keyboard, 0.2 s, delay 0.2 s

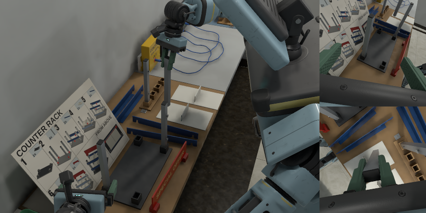R 23 720 1162, -17 97 -20, -75 0 66, 22. L -182 723 588, 7 40 91, 100 1 -8, 110. Base. Camera 986, 0 62 78, 100 1 0

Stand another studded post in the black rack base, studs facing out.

R> a1 s14 q8 x22
